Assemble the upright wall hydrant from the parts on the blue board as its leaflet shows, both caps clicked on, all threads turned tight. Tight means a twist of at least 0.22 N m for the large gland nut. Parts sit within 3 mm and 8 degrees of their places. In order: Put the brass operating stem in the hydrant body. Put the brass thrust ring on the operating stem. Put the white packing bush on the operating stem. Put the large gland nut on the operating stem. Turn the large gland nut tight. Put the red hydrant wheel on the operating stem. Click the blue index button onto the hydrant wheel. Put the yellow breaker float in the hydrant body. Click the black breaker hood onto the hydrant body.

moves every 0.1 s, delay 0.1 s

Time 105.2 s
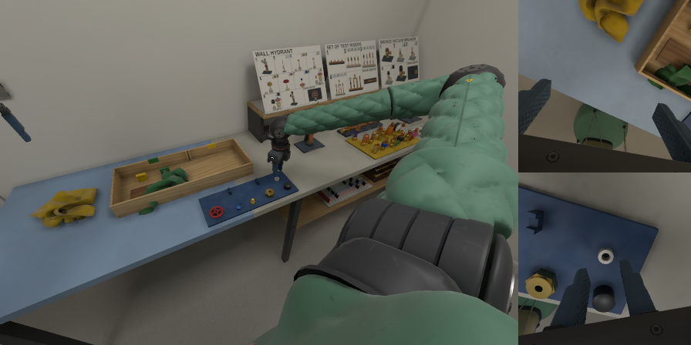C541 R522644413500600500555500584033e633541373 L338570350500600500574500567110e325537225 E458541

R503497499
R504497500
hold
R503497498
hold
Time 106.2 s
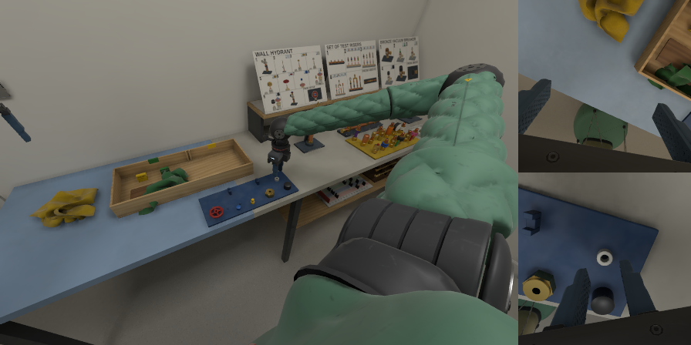C541 R523646413500600500555500584033e632540374 L338570350500600500574500567110e325537225 E458541

R502517498
R502513498
R501507498
hold
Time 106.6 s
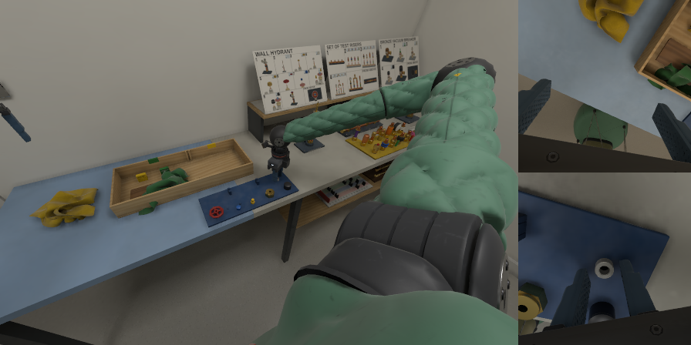C541 R523654413500600500555500584033e629538376 L338570350500600500574500567110e325537225 E458541

hold
hold
R502497499500500500467
hold
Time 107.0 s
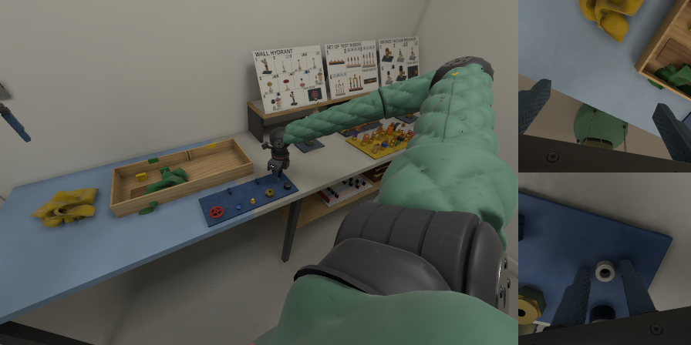C541 R523655413500600500555500584033e628538377 L338570350500600500574500567110e325537225 E458541

hold
hold
hold
R501490498
R501479498
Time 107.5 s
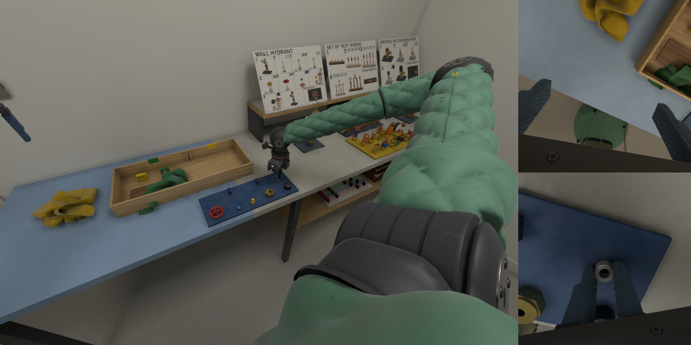C541 R523655413500600500555500584019e628538377 L338570350500600500574500567110e325537225 E458541

R505469502500499500500e517521489
R510464507500498500500e525550483
R514464513500497500500
R520467522500495500500
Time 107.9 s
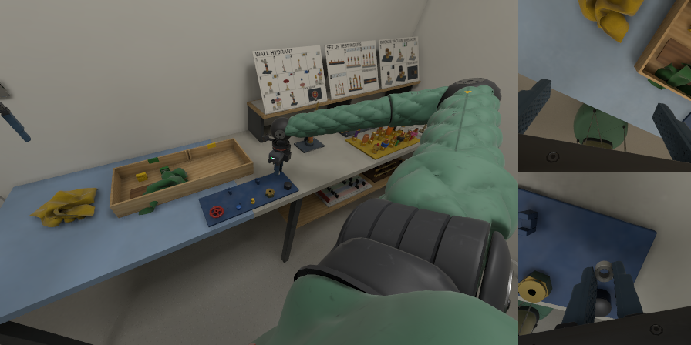C541 R524643415500600500553500585019e638553370 L339570350500600500574500567110e326537226 E458541

R524470528501493499500
R526471532501492499500
R526469534500491499500
R526468535500491499500
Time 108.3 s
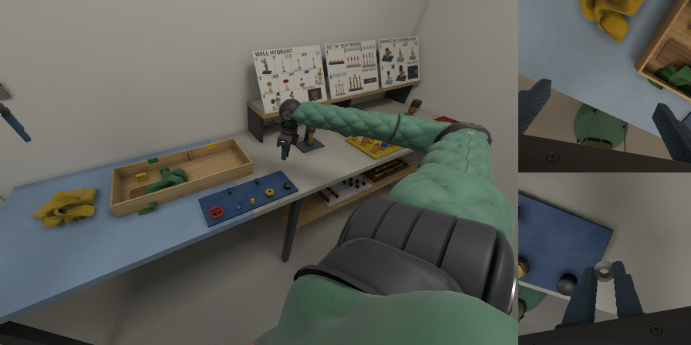C541 R532631427499600500545500589019e642574363 L338570350500600500574500567110e325537225 E458541

R527468535501492499500e497480507
R527469535501492500500
R526469534500491500500
R525468534500491499500
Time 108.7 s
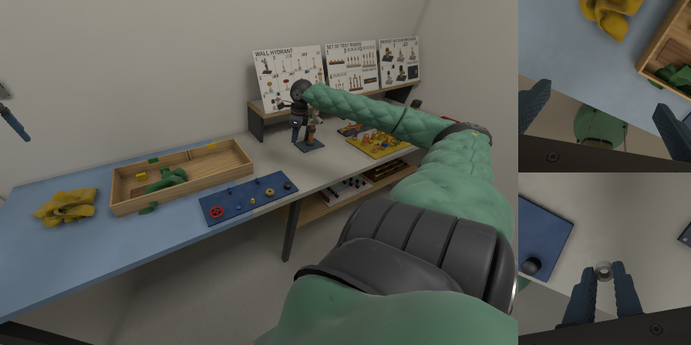C541 R543618442499600500534500594019e643573363 L338569350500600500574500567110e325537225 E458541

R525468534501492499500
R525469534501492500500
R526468534501492500500
R526468534501492500500
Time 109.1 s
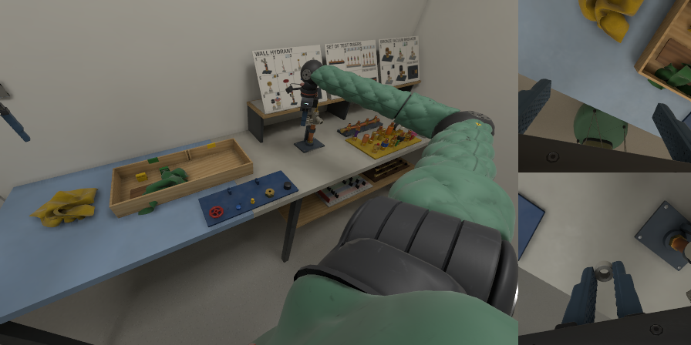C541 R554605458499600500521501598019e641565366 L338570350500600500574500567110e325537225 E458541

R526468534501491499500
R525470533501491499500
R525471533501491500500
R524480531501491500500e480454514
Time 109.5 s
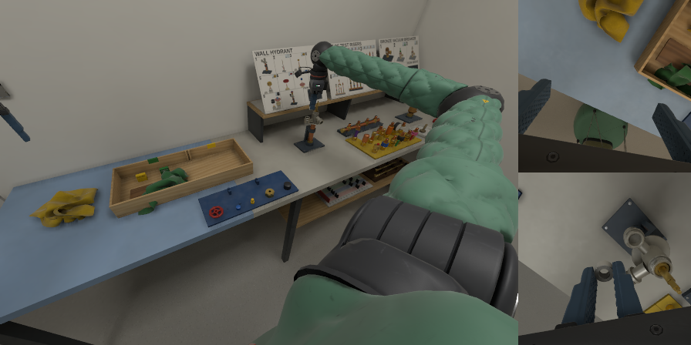C541 R565593474500600500509500600019e637550369 L338569350500600500574500567110e325537225 E458541

R523489529500491500500
R518497523500493500500
R512499515501495499500
R506500506
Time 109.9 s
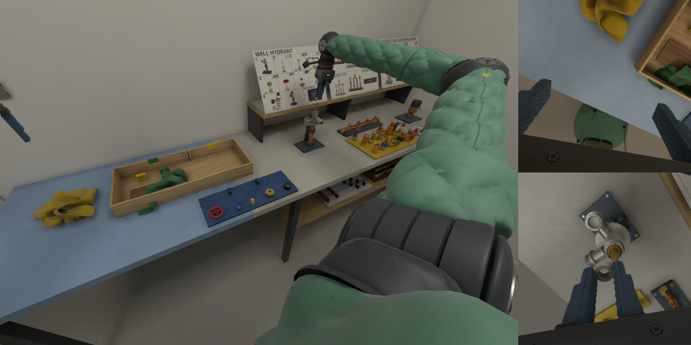C541 R574588487499600499496501600019e632537373 L338570350500600500574500567110e325537225 E458541

hold
hold
hold
hold
